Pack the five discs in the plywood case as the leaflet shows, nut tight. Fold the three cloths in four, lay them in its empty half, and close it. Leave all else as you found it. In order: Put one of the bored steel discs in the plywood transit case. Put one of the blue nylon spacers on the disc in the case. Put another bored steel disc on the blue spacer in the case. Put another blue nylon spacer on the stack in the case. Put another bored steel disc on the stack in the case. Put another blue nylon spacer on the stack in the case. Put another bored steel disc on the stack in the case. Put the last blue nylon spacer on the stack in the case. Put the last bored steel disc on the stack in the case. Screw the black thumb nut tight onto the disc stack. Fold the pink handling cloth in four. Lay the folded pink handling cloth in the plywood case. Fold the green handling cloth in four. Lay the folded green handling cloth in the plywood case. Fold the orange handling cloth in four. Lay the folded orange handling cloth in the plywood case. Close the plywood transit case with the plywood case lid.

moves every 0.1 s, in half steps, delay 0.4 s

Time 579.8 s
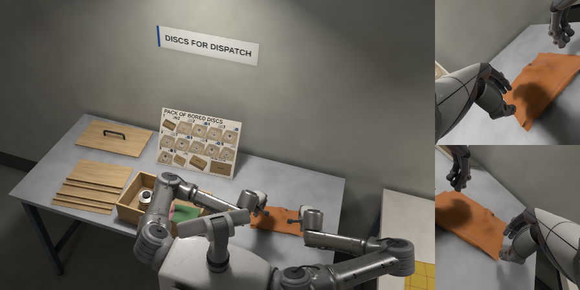C543 R606867521501600506516494598036t514525634i524576636m506577635r488577631e658789430 L559867539502600505452506412036t514475634i525424635m506423635r489423631e457815527

R504462509500480500500 L509462528501520498500e497462505
R504468509500480500500 L510466527501520498500
R503468511500480500500 L510468527500520500500
R502474508500482500500 L506476522498516499500
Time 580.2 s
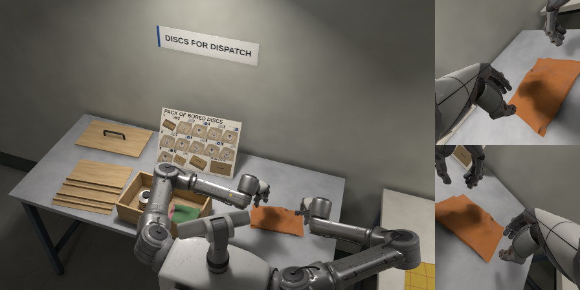C543 R608858523500600500502500600036t514525634i524576636m506577635r488577631e658778430 L560858545499600500440500420036t514475634i525424635m506423635r489423631e455806530

R501478505500488500500 L504480516501512498500
R499486502500494500500 L502486508501508498500
hold
hold
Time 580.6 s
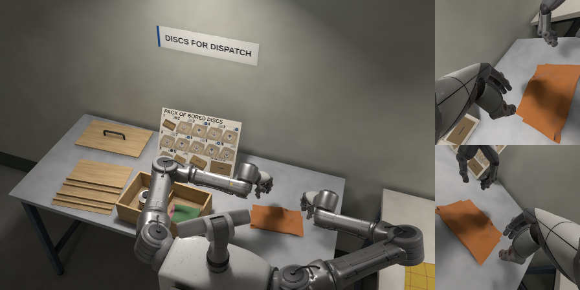C543 R609851526500600500486500599036t514525634i524576636m506577635r488577631e657769429 L563850551499600500428499431036t514475634i525424635m506423635r489423631e455797532

hold
hold
R492500498501494498500 L499500497500504500500
R489502496501488498500 L500502496498508499500
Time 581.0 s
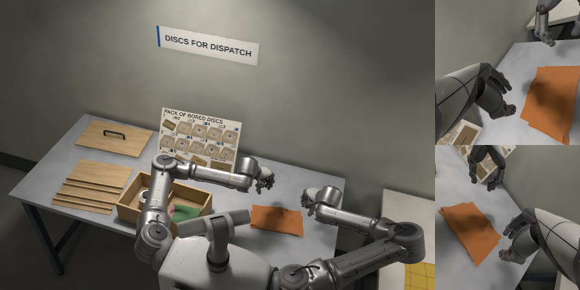C543 R609849526500600500481500598036t514525634i524576636m506577635r488577631e657768429 L564848553500600500424500435036t514475634i525424635m506423635r489423631e455796532

R481504494501480498500 L503506495498512499500
R476506493503474499500 L504508493496516500500
R472508493504472498500 L506508490496520500500
R471510490504470498500 L508508491496522500500
R468508491504468498500 L508508491497522498500
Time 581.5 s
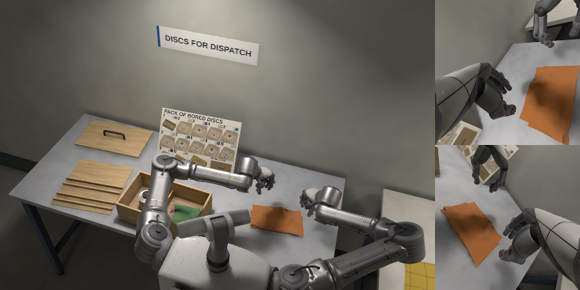C543 R608849526500600500476500597036t514525634i524576636m506577635r488577631e657767429 L564849553500600499422500437036t514475634i525424635m506423635r489423631e455796532

R470508492504468498500 L508508491495522497500
R470508492504470498500 L508508491494522499500
R470508492505470499500 L508508491496522500500
R471510490503470499500 L508508491497522498500
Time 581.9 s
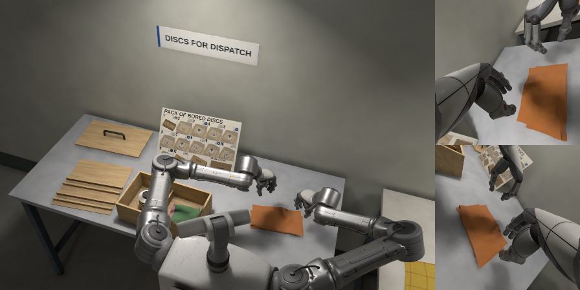C543 R603851524502600503455498589036t514525634i524576636m506577635r488577631e656767431 L566851551499600496414498450036t514475634i525424635m506423635r489423631e455796532

R471508490503468499500 L508508491497520498500
R470508492504468498500e475466539 L508510491496520500500
R471510495504470498500e473468542 L509514492496522500500
R472514496502470497500e476482542 L515516490497522498500
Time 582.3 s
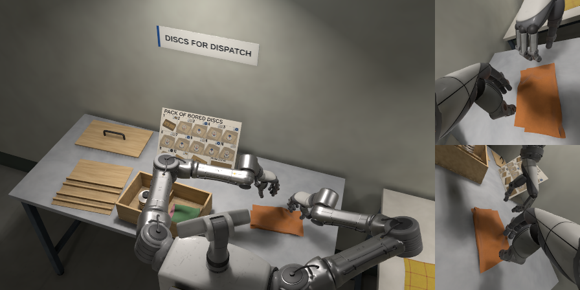C543 R597854523502600507436496577036t514525634i524576636m506577635r488577631e654764435 L569854549499600493406497465036t514475634i525424635m506423635r489423631e457795532

R471520497502470497500e484504537 L518518489498522496500
R470522499500468496500 L520524489498522496500
R470524499500468496500 L522526490498522499500
R469526501500468496500 L523528488498522499500
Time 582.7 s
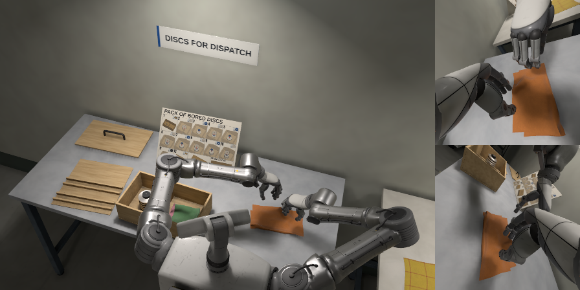C543 R591856522502600510420495560036t514525634i524576636m506577635r488577631e650759441 L571857548498599490402497480036t514475634i525424635m506423635r489423631e461796531

R472528500500468496500 L523528488499522497500
R474526501499468497500 L520532489499520497500
R473526503499470497500 L520534489499520497500
R477536503500476496500 L514538492499512497500e532522488
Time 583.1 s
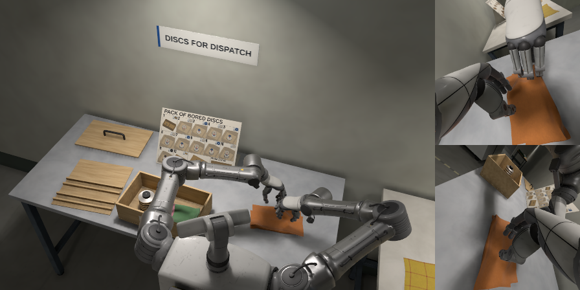C543 R586861522502599511408497540036t514525634i524576636m506577635r488577631e648765447 L576862546498599489400498497036t514475634i525424635m506423635r489423631e468800530

R483544502502484497500 L504544493e519524490
R490542501501492498500 L498538496500500500500
R497534501 L498528496
R498520499e493518512 L498512496
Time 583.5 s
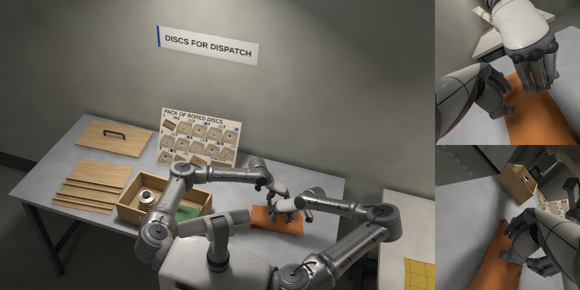C543 R580868523502599511402499518036t514525634i524576636m506577635r488577631e646774453 L581869544498599488401500512036t514475634i525424635m506423635r489423631e475805528

R498506499500500500500e495508509
Re496506507 L497498498
hold
hold
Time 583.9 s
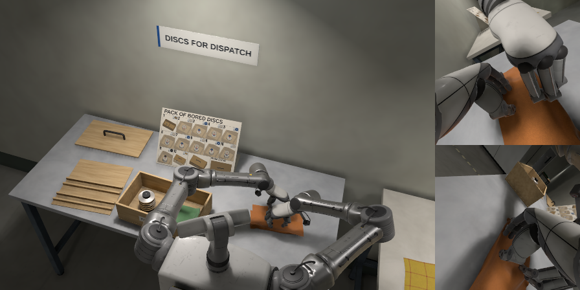C543 R579876523502599512401501513036t514525634i524576636m506577635r488577631e645780455 L582877543498599487401500513036t514475634i525424635m506423635r489423631e476809527

hold
hold
R498500496 L497500498
R497506498502500501500 L498506499501502498500
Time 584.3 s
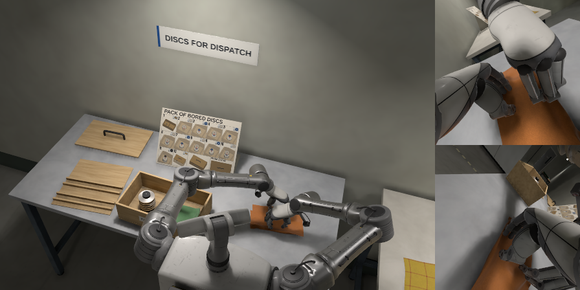C543 R579877523502599512401500512036t514525634i524576636m506577635r488577631e645779456 L582878543498599488401500512036t514475634i525424635m506423635r489423631e476808527

R498510499 L498510499
R497512501 L498510496
R497510501 L498510496
R497508501 L498510496
R498506499i501502500 L498508499
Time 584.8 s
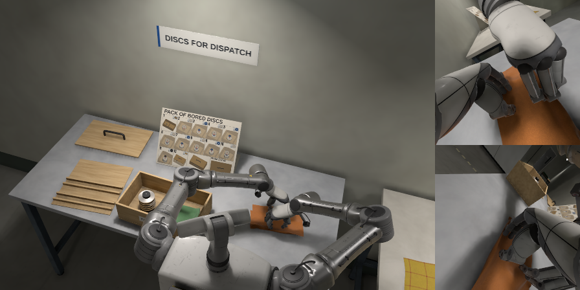C543 R579878523501599512401500513036t514525634i524576636m506577635r488577631e645781456 L582878543499599488401500513036t514475634i525424635m506423635r489423631e477809526

R498504499 L498506499
R498504499 L497508498
R498506499
hold
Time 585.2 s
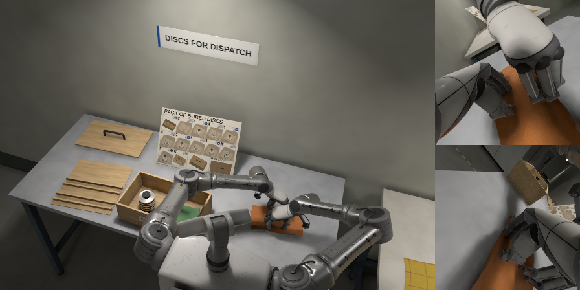C543 R579880524501599512401500512035t514525634i524576636m506577635r488577631e644782456 L582881543499599488401501513035t514475634i525424635m506423635r489423631e477811526

R498504499i500501500 L497506501
hold
hold
L497504498
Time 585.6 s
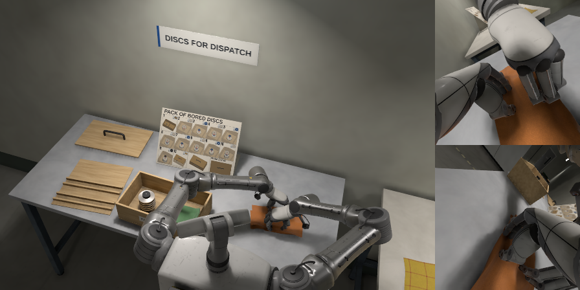C543 R579881524501599512401500512035t514525634i525576635m506577635r488577631e644783456 L582881543499599488401501513035t514475634i525424635m507424635r489423631e477811526

R500502500i499501501 Lm500499501
Ri499502501
hold
Ri500502501
hold
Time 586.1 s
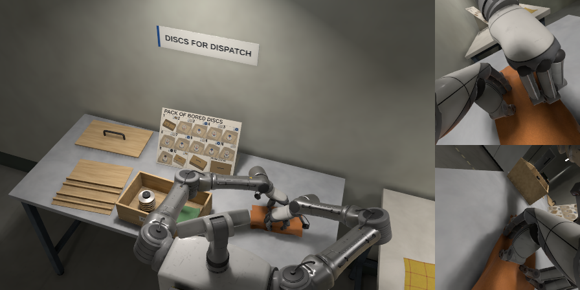C543 R579881524501599512401499512035t514525634i525576635m506577635r488577631e644783456 L582881543499599488401501513035t514475634i525424635m507424635r489423631e477811526

hold
Rt501503500i501497500m500496500r500497500 Lt501497500i500504500m500503501r500503500
Rt501505500i501494500m500495500r500496500 Lt501495500i500505500m500504500r500505500
Rm500495500r500496500 Li500505500m500505500
R499502497t501504500i500494500m500495500r500496500 L498502499t501496500i500505500m500505500r500505500
Rt501504500i500494500m500495500r500496500 L498502499t501496500i500505500r500505500
Ri500494500m500495500r500496500 L498504499i500505500m500504500r500505500
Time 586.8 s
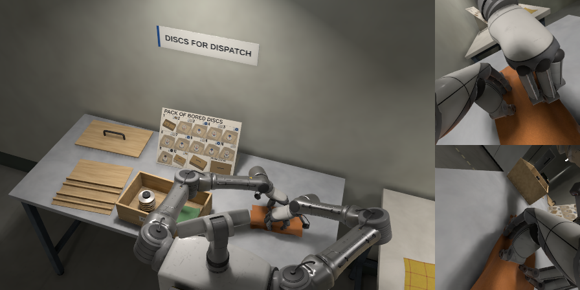C543 R579881524501599512401499512030t515527634i525574636m506574636r488574631e644783456 L582881543499599488401501513030t515473634i525427635m507426635r489426631e477811526

R499504497t501504500i500494500m500494500r500496500 Lt501496500i500505500m500504501r500505500
Rt501504500i500494500m500494500r500496500 Lt501496500i500505500m500504501r500505500
Ri500494500m500494500r500496500 Lt501496500i500506500m500504501r500505500
R501504498t501504500i500494500m500494500r500496500 Lt501496500i500506499m500504500r500505500
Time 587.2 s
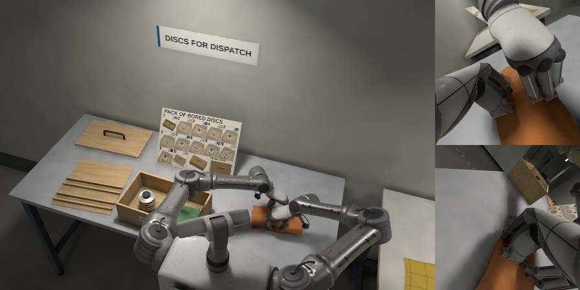C543 R579881524501599512401499512019t516532634i525566636m506567636r488569631e644783456 L582881543499599488401500513021t515469634i525433636m507431635r489432631e477811526

Ri500494500m500494500r500496500 Lt501496500i500506499m500504500r500505500
Rt501504500i500494499m500494499r500496500 Lt501496500i500506500m500504500r500505500
Rt501505500i500493499m500494499r500495500 Lt501495500m500504501r500505500
Rt501506500m500494499r500495500 Lt501495500i500506499m500504501r500505500
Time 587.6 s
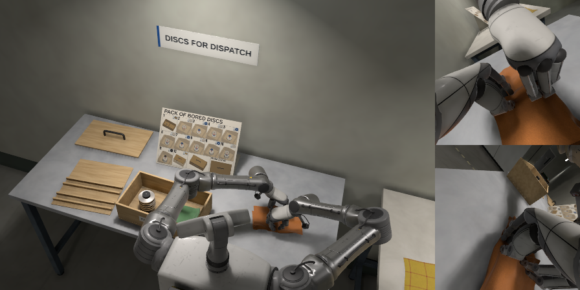C543 R579881524501599512401499512008t516536634i525559636m506560636r488564631e644783456 L582881543499599488401501513010t516465634i525440636m507437635r489438631e477811526

R499502497t501506499r500495500 L498504496t501494500i500506499m500504501r500505500
Rt501507498i499497499m500497499r500495500 Lt500498499m500505500r500504500
R499504497t502519493i497491496m499494496r500494500 L497504498m500505500
Rt503530488i495485494m499491495 Lt502484495i497507497m499504498
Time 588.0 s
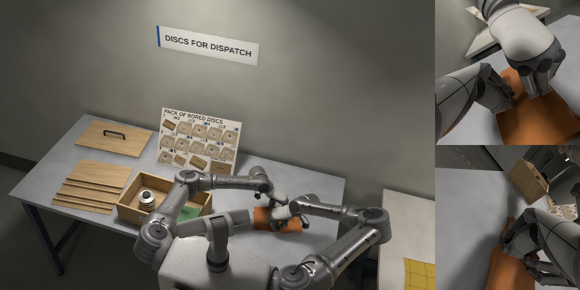C543 R579881524501599512401500513000t516538635i526553635m507555636r488559631e644783456 L582881543499599488401500513003t516463635i525444636m507443635r489445631e477811526

Rt504532485i495483492m499490494 Lt504471491i496512495m499505497
Rt504531486 Lt505462484i495517492m499507495
Rt504531486 Lt505463484
Rt503530486 Lt505464484
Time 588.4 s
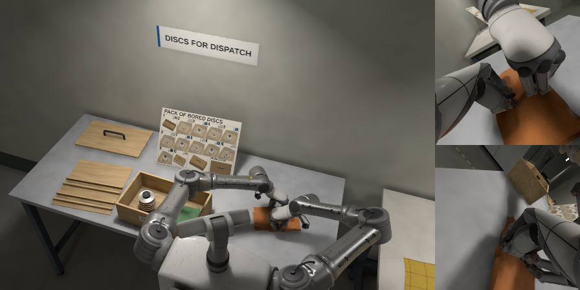C543 R579881524501599512401500512000t517541634i526552635m506553635r488552631e644783456 L582881543499599488401500513001t516465635i525448635m507447635r489448631e477811526

Rt503530486i495483492m500490495 Lt504465484
Rt503530486 L498502499t504465484
R499504497t503530486 Lt504465484
Rt504530486 Lt504465484
Rt504530486 Lt504465484
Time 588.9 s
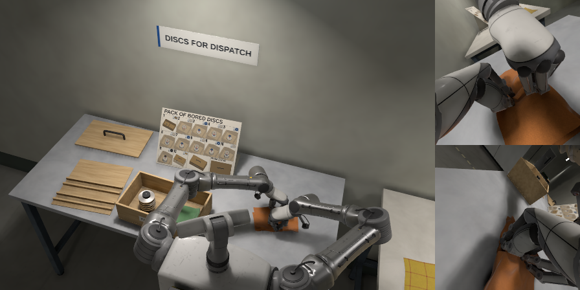C543 R579881524501599512401500512000t517543634i525552635m506553635r488551631e644783456 L582881543499599488401500513000t516462635i525446636m506445635r489448631e477811526

Rt504531486 Lt504465484
Rt504530486 Lt504465484
Rt504531486m497489495 Lt504465484
Rt504531486 Lt504465484
Rt504531485i495482491 Lt504465484
Rt504531485 Lt504465484
Rt504531485 Lt504465484
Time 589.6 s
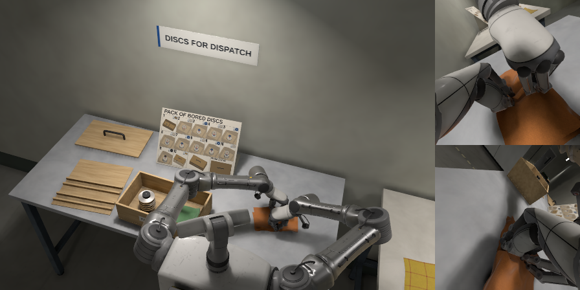C543 R579881524501599512401500512000t517543634i525552635m508553636r488552631e644783456 L582881543499599488401500513000t516462635i525446636m506445635r489448631e477811526

Rt504530485 Lt504465484
Rt504530485 Lt504465484
Rt504530485 Lt504465484
Rt504530485 Lt504465484
Rt504530486m500490494 Lt504465484
R499500497t504530486 L498500499t504465484
R499494497t504530485 L498492499t504465484
R498484496t504530485 L497482501t504465484
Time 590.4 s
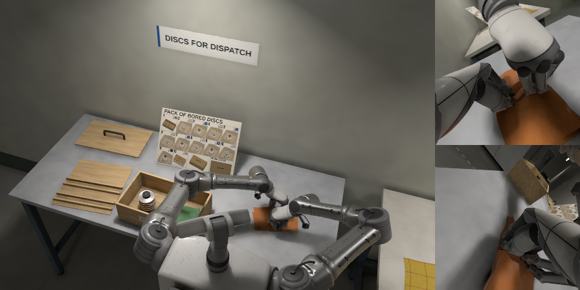C543 R579881524501599512401500512000t517543634i525553635m506552636r488552631e644783456 L582881543499599488401500513000t516462635i525446636m506445635r489448631e477811526

R498472496t504530486 L497470501t504465484
R498462496t504530486 L497462498502498501500t504465484
R496458495t504530486 L497458498t504465484
R498458496498502499500t504530486 L496456500t504465484
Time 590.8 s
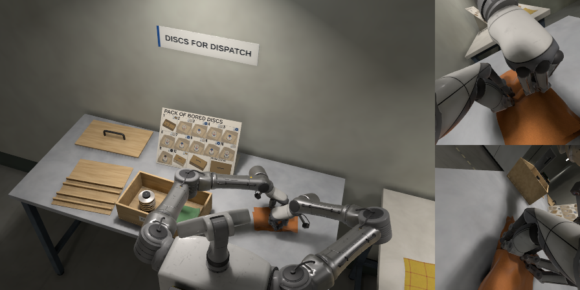C543 R579879524501599512401500512000t517543634i525553635m509552636r488552631e644782456 L582879543499599488401500513000t517461635i525446636m506445635r489448631e477810526

R498460496t504530485 L497456501t504465484
R495458497t504530485e499476497 L496458502t504465484
R495458497500500500500t504530485e500478496 L496458500t504465484
R495458497t504530486e500480496 L494456499t504465484
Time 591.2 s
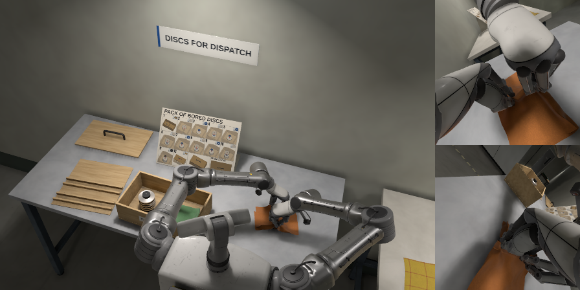C543 R579871524502599512401500513000t517544634i525553635m508552636r488552631e646778454 L582872543498599488401500512000t517461635i525446636m506445635r489449631e475806528

R496458495t504530486e500480496 L494456499t504465484
R493460496t504530486 L494458499t504465484
R492460498t504530485 L493458500t504465484
R492460498t504530485 L491458499t504465484e501472505
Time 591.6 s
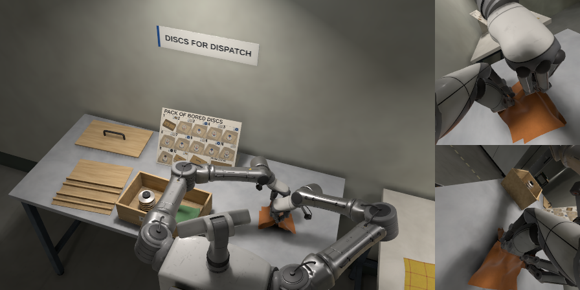C543 R579863524502599512401500513000t517544634i525553635m508552636r488552631e646772452 L581863543498599488401500512000t517461635i525445636m506445635r489449631e474801529

R490460497500502500500t504530485 L492458498500502500500t504465484e498474503
R487460495500504500500t504530485 L489458498500504500500t504465484
R484460496500506500500t504530486 L488458498500506500500t504465484
R481462496500508500500t504530486 L485458498500508500500t504465484
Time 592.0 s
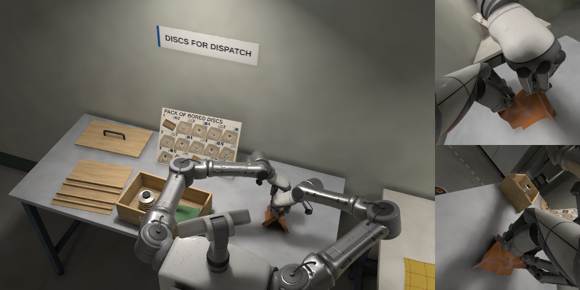C543 R578855524502599512401500513000t517543634i525553635m508552636r488551631e646767451 L581855543498599488401500512000t517461635i525445636m506445635r489449631e472796530

R481462496500508500500t504530486 L486460497500508500500t504465484
R481462496500508500500t504530486e493474500 L485460498500506500500t504465484
R481464496500506500500t504530486e488470505 L485462498500506500500t504465484
R484470496500506500500t504530486e491480504 L486466497500506500500t504465484
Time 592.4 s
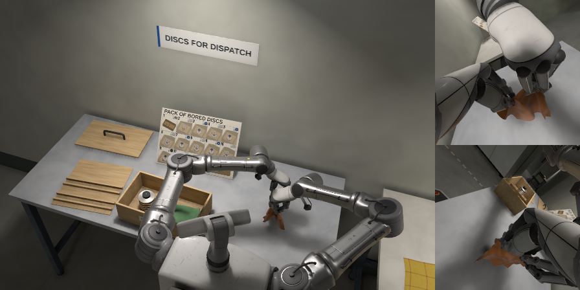C543 R575847523502599512401500517000t517544634i525553635m508552636r488551631e646762450 L579847542498599489401500516000t517461635i525445636m506445635r489449631e471792531

R486478497t504530486 L489476498t504465484
R492486498500502500500t504530486 L494484499499502502500t504465484
Rt504530486 Lt504465484
Rt504530486 Lt504465484
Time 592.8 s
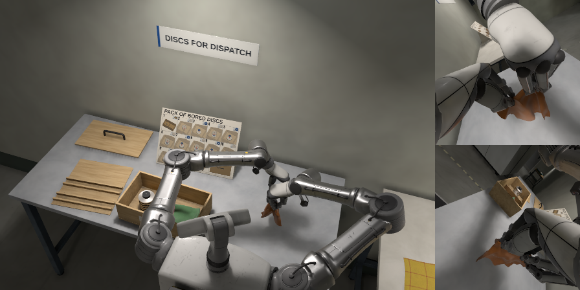C543 R572839523503599512402500522000t517544634i525553635m508552636r488551631e644756449 L576840541498599489402500521000t517461635i525445636m506445635r489449631e469788532

Rt504530486 Lt504465484
Rt504530486 Lt504465484
Rt504530486 Lt504465484
Rt504530486 Lt504465484
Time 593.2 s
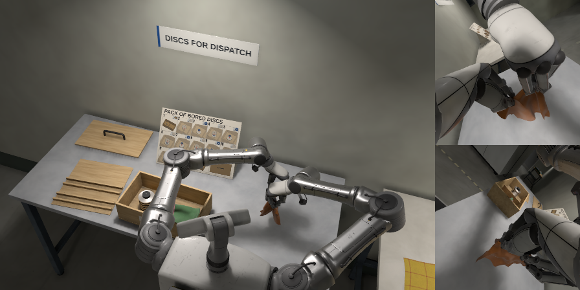C543 R571838523503599512403500522000t517544634i525553635m508552636r488551631e644755449 L576838541497599488402499522000t517461635i525445636m506445635r489449631e469788532

R498498496t504530486 Lt504465484
Rt504530486 Lt504465484
Rt504530486 Lt504465484
Rt504530486 Lt504465484
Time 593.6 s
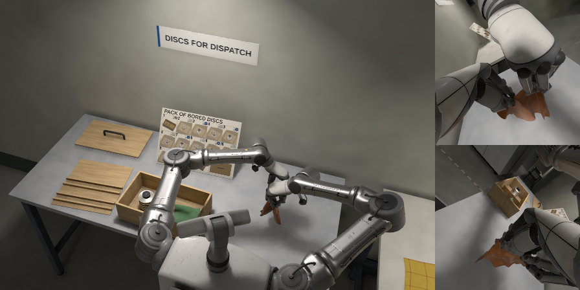C543 R571838523503599512402500522000t517544634i525553635m508552636r488551631e644755449 L576838541497599488402499522000t517461635i525445636m506445635r489449631e469787532

Rt504530486 Lt504465484
Rt504530486 Lt504465484
Rt504530486 Lt504465484
Rt504530486 Lt504465484 B500501500
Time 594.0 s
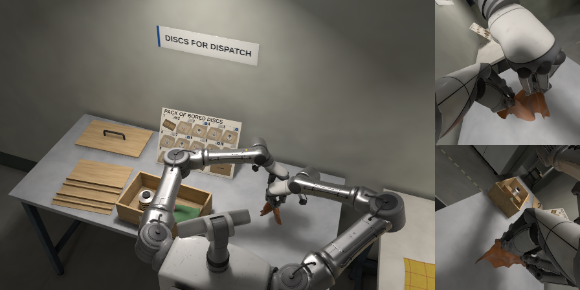C543 R571838523503599512402500522000t517544634i525553635m508552636r488551631e644755449 L576838541497599488402499522000t517461635i525445636m506445635r489449631e469787532

Rt504530486 Lt504465484 B500510500
Rt504530486 Lt504465484 B500524500
Rt504530486 Lt504465484 B500539499
Rt504530486 L484496504499500497500t504465484 B500550499
Rt504530485 Lt504465484 B500556500
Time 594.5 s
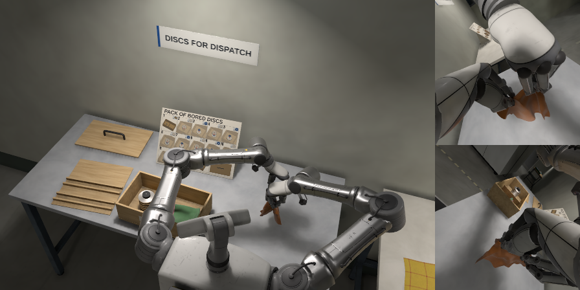C543 R571838523503599512402500522000t517544634i525553635m508552636r488551631e643755449 L575838541497599488402499522000t517461635i525445636m506445635r489449631e467787532

Rt504530485 Lt504465484 B500556500
Rt504530486 Lt504465484 B500551499
Rt504530486 Lt504465484 B500540499
Rt504530486 Lt504465484 B500525500
